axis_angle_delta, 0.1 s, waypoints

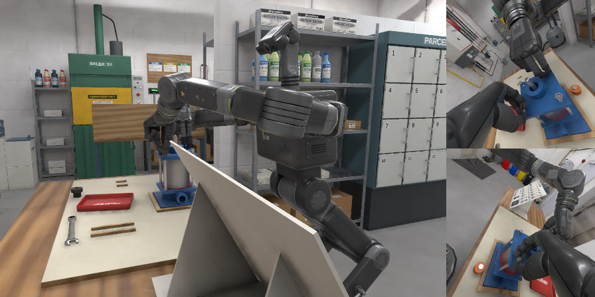R 393 -46 184, 2 9 -100, 24 97 10, 6, tips 15 37 124, 24 58 125, 7 58 125, -10 40 61, -21 39 55. L 482 45 185, 2 -10 -99, -22 97 -10, 3, tips 14 -37 124, 24 -59 125, 6 -51 124, -9 -40 62, -21 -40 56. Base. Camera 647 971 343, -35 -92 -16, -93 36 1

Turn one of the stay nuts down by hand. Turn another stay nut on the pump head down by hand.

right position: -0.1 0.0 0.1; rotation: 0.01 0.01 -1.00 14.4; gripper: 0.0; thumb: 0.2 0.9 -0.3; index: -0.1 -0.4 -0.1; middle: 0.0 -0.5 -0.2; ring: 0.0 0.0 -0.2; little: 0.0 0.0 -0.2
left position: -0.2 0.1 0.0; rotation: 0.02 0.01 -1.00 14.5; gripper: 0.0; thumb: 0.2 -0.9 -0.3; index: -0.2 0.8 -0.3; middle: 0.0 0.4 -0.2; ring: 0.0 0.0 0.0; little: 0.0 0.0 -0.1
base: 0.0 0.0 0.0
